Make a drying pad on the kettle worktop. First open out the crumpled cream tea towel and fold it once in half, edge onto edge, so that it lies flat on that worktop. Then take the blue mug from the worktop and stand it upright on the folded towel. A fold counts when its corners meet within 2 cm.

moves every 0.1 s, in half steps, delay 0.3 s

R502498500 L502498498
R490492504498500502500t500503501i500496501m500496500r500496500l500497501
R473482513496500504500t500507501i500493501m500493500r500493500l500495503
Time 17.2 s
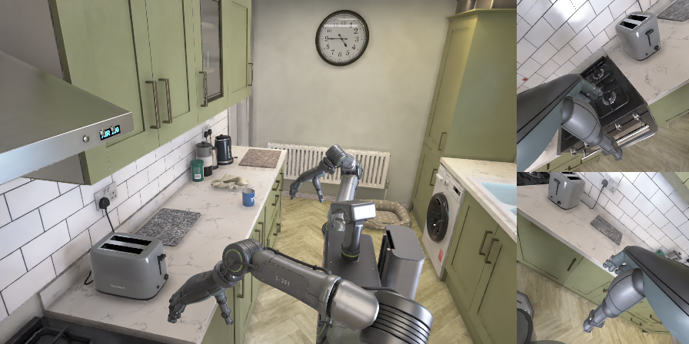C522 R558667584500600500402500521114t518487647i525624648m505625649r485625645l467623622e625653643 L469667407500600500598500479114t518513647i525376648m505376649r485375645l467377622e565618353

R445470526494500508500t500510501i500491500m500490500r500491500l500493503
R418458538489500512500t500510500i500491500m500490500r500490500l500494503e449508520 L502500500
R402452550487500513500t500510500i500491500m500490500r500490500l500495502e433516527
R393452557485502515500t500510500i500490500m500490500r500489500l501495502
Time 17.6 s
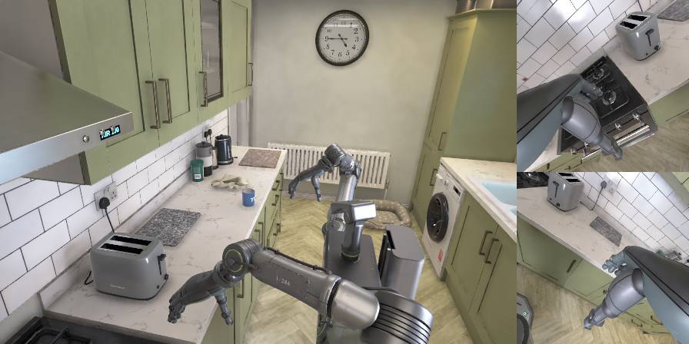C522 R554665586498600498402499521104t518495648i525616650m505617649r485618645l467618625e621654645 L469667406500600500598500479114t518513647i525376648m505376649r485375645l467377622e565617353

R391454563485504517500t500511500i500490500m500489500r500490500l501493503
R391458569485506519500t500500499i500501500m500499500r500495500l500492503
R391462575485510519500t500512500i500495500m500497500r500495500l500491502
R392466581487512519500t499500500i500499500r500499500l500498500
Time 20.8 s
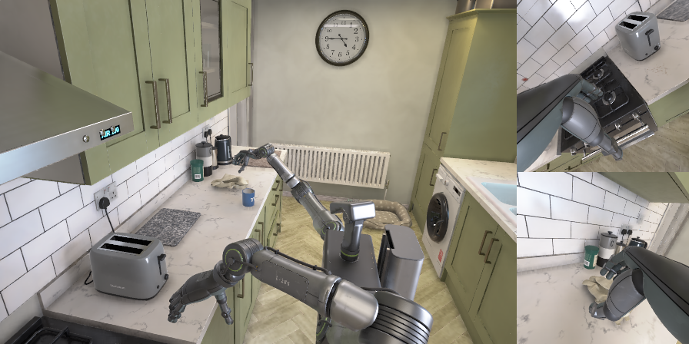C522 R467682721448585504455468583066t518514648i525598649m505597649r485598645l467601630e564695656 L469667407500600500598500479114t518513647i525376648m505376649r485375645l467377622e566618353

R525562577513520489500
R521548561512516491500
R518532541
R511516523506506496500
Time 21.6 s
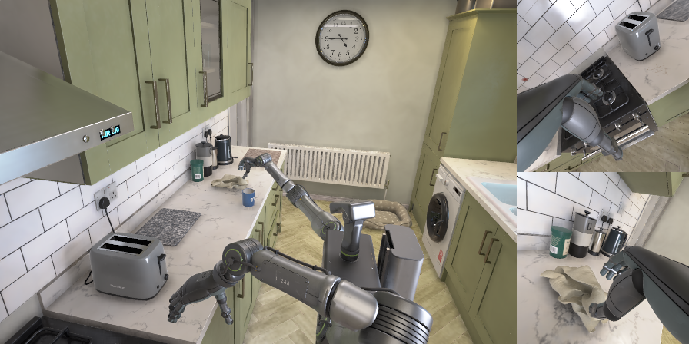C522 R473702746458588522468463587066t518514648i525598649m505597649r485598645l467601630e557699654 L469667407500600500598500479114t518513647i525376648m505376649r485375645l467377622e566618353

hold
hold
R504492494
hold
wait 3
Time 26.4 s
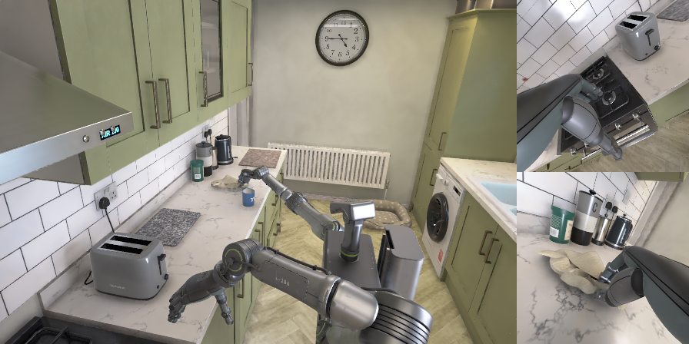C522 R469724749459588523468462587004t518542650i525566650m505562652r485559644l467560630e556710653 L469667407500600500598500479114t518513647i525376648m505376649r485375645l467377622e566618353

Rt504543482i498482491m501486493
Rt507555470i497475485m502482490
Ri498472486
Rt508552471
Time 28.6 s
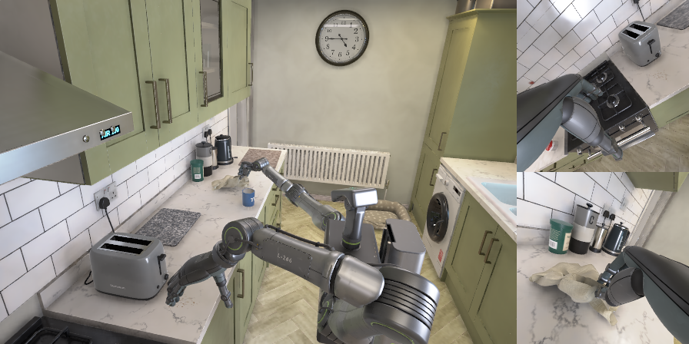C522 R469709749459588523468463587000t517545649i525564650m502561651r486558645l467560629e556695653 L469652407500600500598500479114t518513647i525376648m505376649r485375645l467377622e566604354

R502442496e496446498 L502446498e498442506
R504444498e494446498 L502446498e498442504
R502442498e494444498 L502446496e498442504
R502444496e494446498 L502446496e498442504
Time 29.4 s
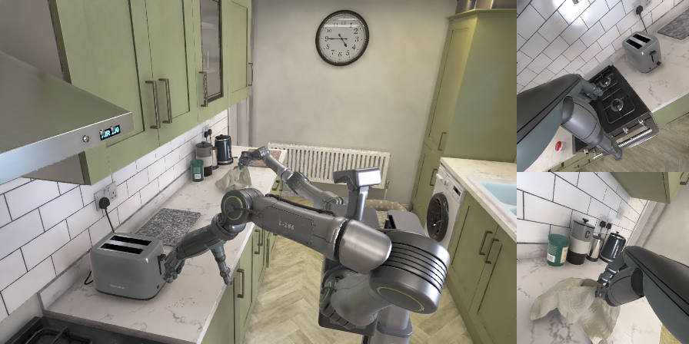C522 R469690749459588523468463587000t517545649i525564650m502561651r486558645l467560629e556675653 L468633407500600500598500479114t518513647i525376648m505376649r485375645l467377622e566584354

R502440496e494444498 L502444496e498440504
R502440496e494442498 L502444496e498440506
R502440496e494444498 L502444496e498440506
R502442496e494444498 L502446496e498440506
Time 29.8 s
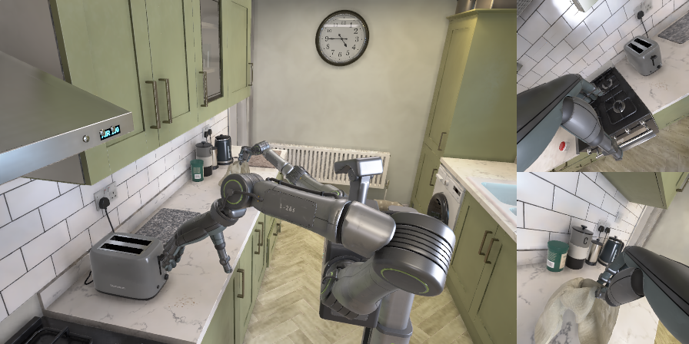C522 R469682749459588523468463587000t517545649i525564650m502561651r486558645l467560629e556669653 L469625407500600500598500479114t518513647i525376648m505376649r485375645l467377622e566577354

R502442496e494444498 L502444496e498440506
R504442496e494444498 L502444496e498440506
R504442496e494444498 L504446496e498442504
R504440496e494444498 L504446496e498442506
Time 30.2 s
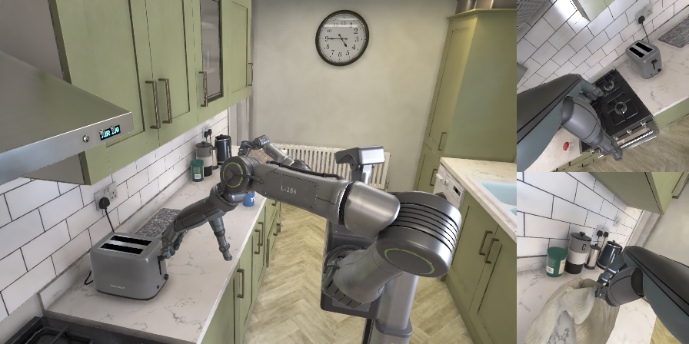C522 R469673749459588523468463587000t517545649i525564650m502561651r486558645l467560629e556659653 L469616407500600500598500479114t518513647i525376648m505376649r485375645l467377622e566568354

R502442496e492444498 L504446496e498442506
R502444496e494446498 L502448496e498442504
R502452496e494450498 L502454496e494446500
R502462496e496458498 L502464496e492454498
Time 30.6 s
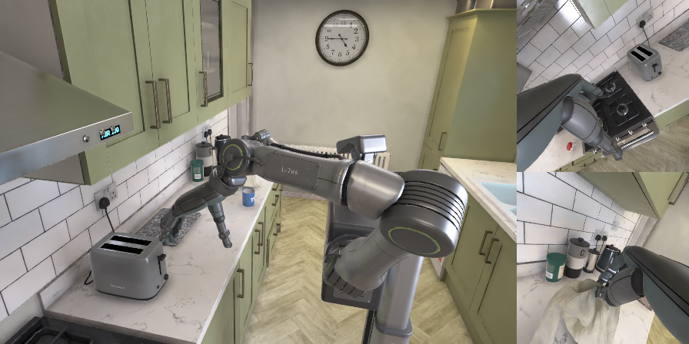C522 R469664749459588523468463587000t517545649i525564650m502561651r486558645l467560629e556650653 L469607407500600500598500479114t518513647i525376648m505376649r485375645l467377622e566559354

R502472496 L502476496e494466500
hold
hold
hold
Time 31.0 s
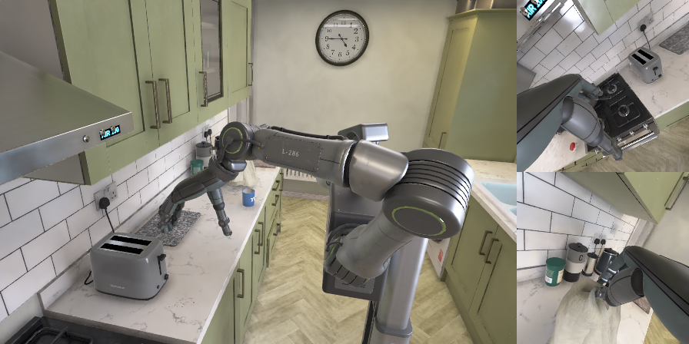C522 R469656749459588523468463587000t517545649i525564650m502561651r486558645l467560629e556641653 L469599407500600500598500479114t518513647i525376648m505376649r485375645l467377622e566550353

hold
hold
hold
hold
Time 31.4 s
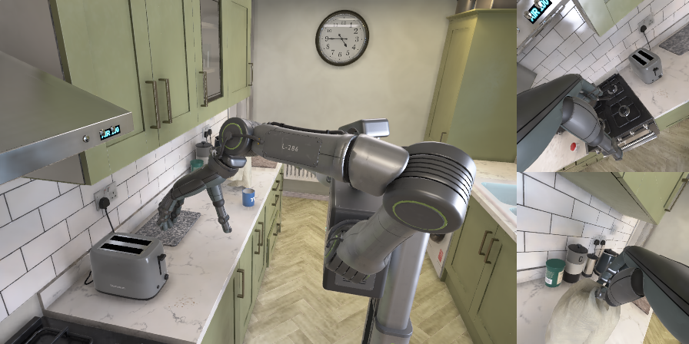C522 R469655749459588523468463587000t517545649i525564650m502561651r486558645l467560629e556641653 L468598407500600500598500479114t518513647i525376648m505376649r485375645l467377622e566549353

hold
hold
hold
hold
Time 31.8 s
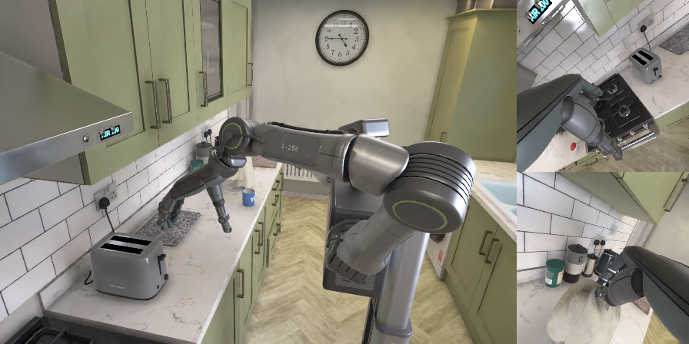C522 R469655749459588523468463587000t517545649i525564650m502561651r486558645l467560629e556641653 L468598407500600500598500479114t518513647i525376648m505376649r485375645l467377622e566549353

hold
hold
hold
hold
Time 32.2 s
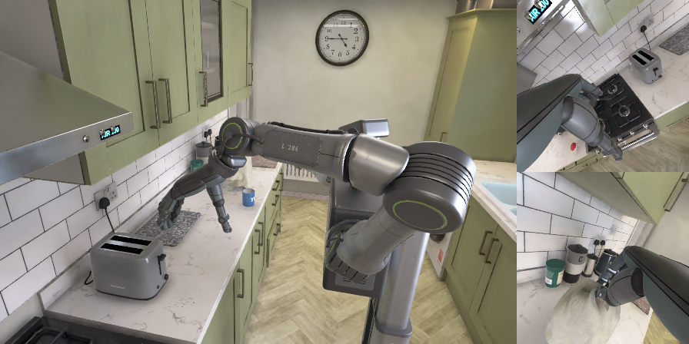C522 R469655749459588523468463587000t517545649i525564650m502561651r486558645l467560629e556641653 L468598407500600500598500479114t518513647i525376648m505376649r485375645l467377622e566549353

hold
hold
hold
hold
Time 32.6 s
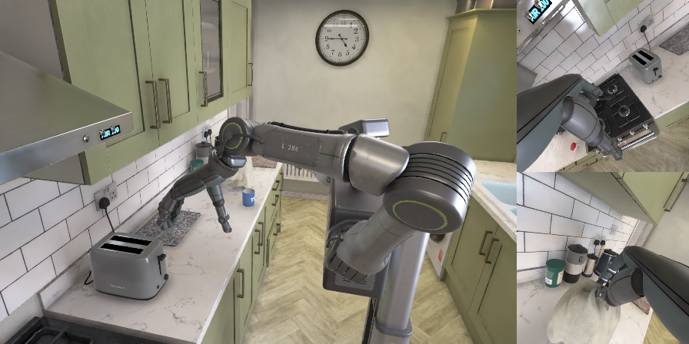C522 R469655749459588523468463587000t517545649i525564650m502561651r486558645l467560629e556641653 L468598407500600500598500479114t518513647i525376648m505376649r485375645l467377622e566549353

hold
hold
hold
hold
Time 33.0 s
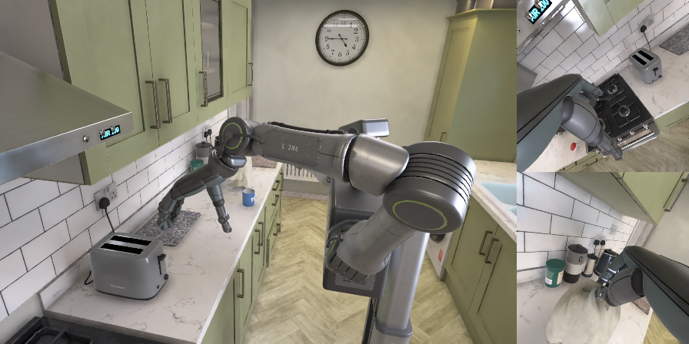C522 R469655749459588523468463587000t517545649i525564650m502561651r486558645l467560629e556641653 L468598407500600500598500479114t518513647i525376648m505376649r485375645l467377622e566549353

hold
hold
hold
hold
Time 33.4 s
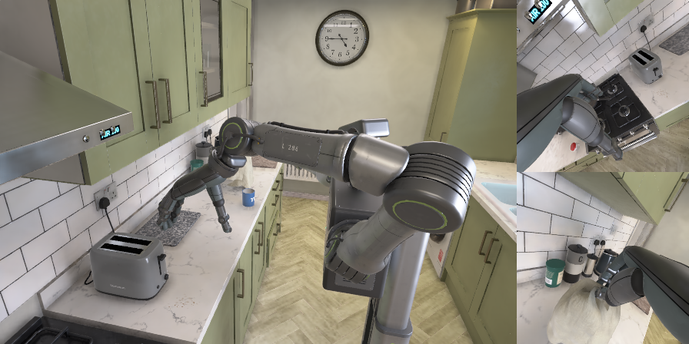C522 R469655749459588523468463587000t517545649i525564650m502561651r486558645l467560629e556641653 L468598407500600500598500479114t518513647i525376648m505376649r485375645l467377622e566549353

hold
R503476488502498500500 L496506496504502500500t500497501i500503501m500503500r500503500l500502501
R503452476502496498500 L488514495510504502500t500494501i500506501m500507500r500507500l500505503
R504420458504492496500 L478526495516506503500t500491501i500509501m500509500r500509500l500507503
R505398440506488494500 L470536493520508503500t500490500i500510500m500510500r500510500l500507503
R505386424506486492500 L466544495524508503500t500490500i500510499m500510500r500510500l500505503
R508386414508484492500 L464546498526508505500t500490500i500509500m500511500r500510500l501505502
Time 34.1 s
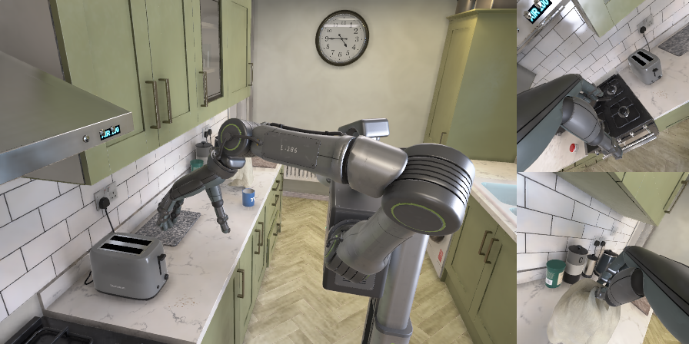C522 R469652748459588523467462586000t517545649i525564650m502561651r486558645l467560629e557640653 L468599407500600502598500478112t518509648i525380650m505379649r485379645l467380624e564550351

R506392404508482490500 L466546505526508505500t500490500i500509500m500511500r500510500l501507503
R508400398509482488500 L468546509526510505500t500489500i500510500m500510500r500510500l500509502
R507408390507482488500 L468546511526510505500t500490500i500509500m500505500r500505500l500509502
R507416384507482488500 L470548511526508505500t500498500i500504500m500505500r500505500l500506500
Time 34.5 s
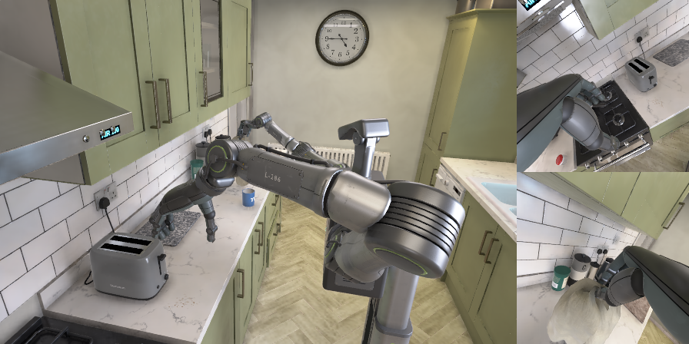C522 R469635737460589524460460582000t517545649i525564650m502561651r486558645l467560629e562636655 L462605408499599514597505475085t518496648i525393649m505393649r485392645l467388627e556562340

R507424376507482488500 L469548515526508505500t500498500i500503500m500504500r500504500l500505500e432626449
R510432370509480486500 L469548519526508505500t500498500m500501500e448602464
R510440366509480486500 L471548521526508505500t501485498i500508499m500503499e459578478
R512450366509480486500 L475548523526506505500t500499500i500500499m500501500e467568483
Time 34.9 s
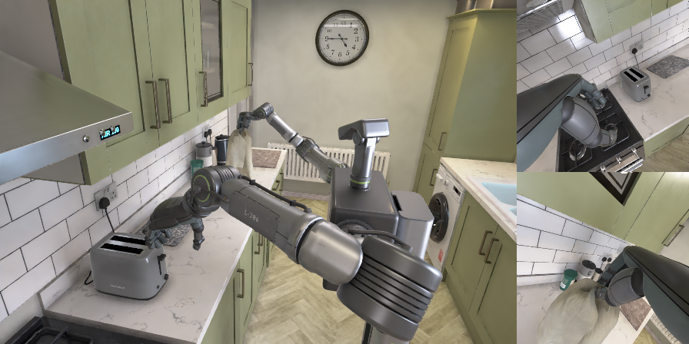C522 R470620721464590525450459576000t517545649i525564650m502561651r486558645l467560629e567631657 L456613410497596528595511470064t518485648i525404649m505402649r485401645l467399630e546578330

R512460366507480486500 L477550525526506505500i500498500
R510468362507480488500 L479554527526506505500
R508474360506478490500 L477560527526506503500
R506478358506478490500 L479564527526504503500
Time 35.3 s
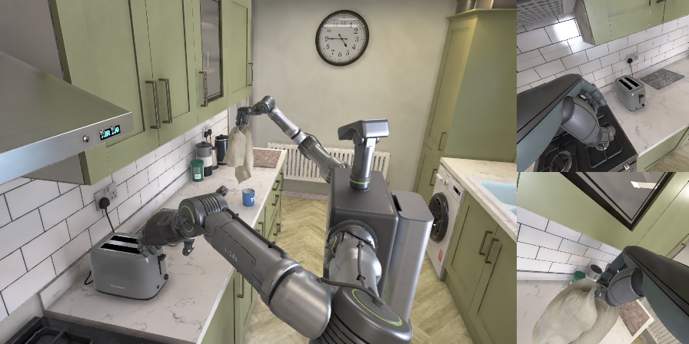C522 R471610699468591526439459568000t518545649i525565650m502561651r486557645l467560629e570628657 L450621415497591542593518468052t519477648i525409649m505406649r485404645l467402630e538593325

R504482358504478492500 L483566529526504501500
R502486358504476494500 L487566531526504501500
R498490360502476498500 L489566534526502501500
R494490360502474500500 L491566534526502501500
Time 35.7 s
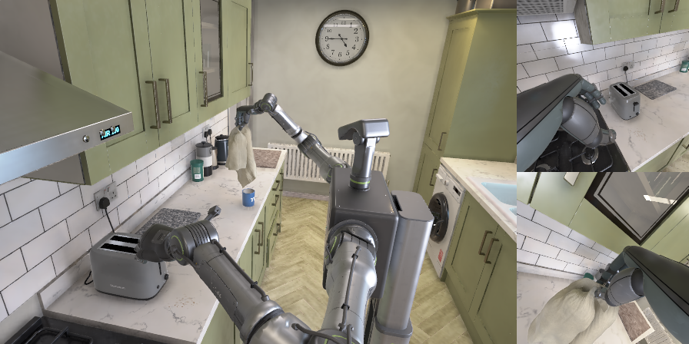C522 R472606677470592527430460559000t518545649i525565650m502561651r486557645l467560629e569626657 L446630420497583555592525468060t518483648i525405649m505405649r485404645l467402630e530612322

R490490361500474502500 L495566534526500501500
R486488361498472504500 L499564534526500501500
R482486363496472506500 L503562534526498501500
R478484365494470508500 L504556536526498501500
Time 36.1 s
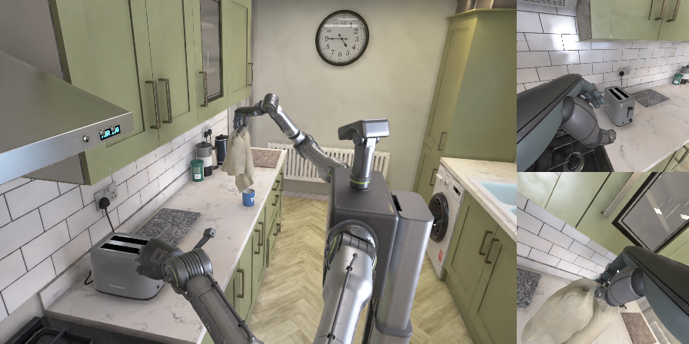C522 R472604654468591526422459548000t518545649i525565650m502561651r486557645l467560629e563627656 L443641426497574567591529471060t518483648i525405649m505405649r485404645l467402630e525633323

R476480367492470510500 L506552536528498501500
R474478369489470512500 L508548538528498501500
R474472369489470514500 L510544538528496501500
R474470371487470513500 L512540539530496501500
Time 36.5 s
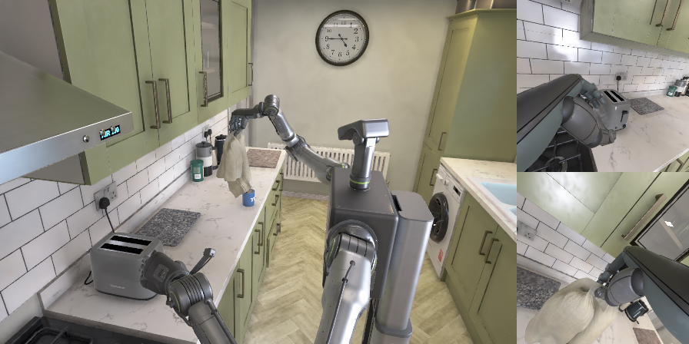C522 R468603632462590519417457536000t518545649i525565650m502561651r486557645l467560629e551629652 L442651433497564577591534476060t518483648i525405649m505405649r485404645l467402630e524654326

R476466371487470513500 L514538539530494501500
R478464373485470513500 L516534537530494499500
R480460373485470513500 L518530537530494499500
R481458375485470513500 L518526535530494501500
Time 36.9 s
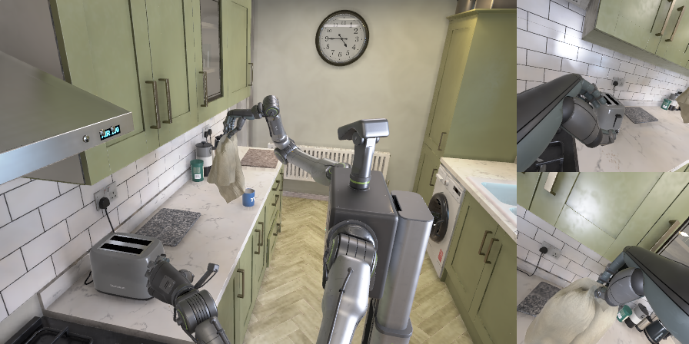C522 R463599610454588508415453524000t518545649i525565650m502561651r486557645l467560629e536631645 L443658440495550586591538483060t518483648i525405649m505405649r485404645l467402630e526674332

R485456375485470513500 L521524533528492501500
R489454375485470511500i498470485 L523520529528492501500
R491452376483470511500 L523518527528490501500
R495450376483470511500 L523516525530490499500
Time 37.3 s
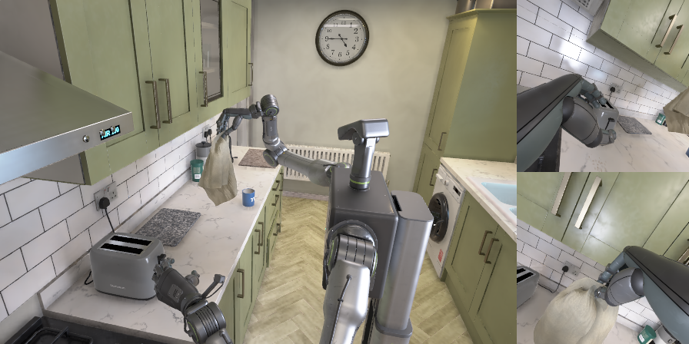C522 R458592586447584491416448513000t518545649i525565650m502561651r486557645l467560629e519631632 L446663447492533594591540494060t518483648i525405649m505405649r485404645l467402630e532697344

R499450376484470509500 L525512523530490499500
R503448376484470509500 L525510521528490501500
R507448376486470509500 L525506519528488501500
R511448376486470509500 L525504515528486501500
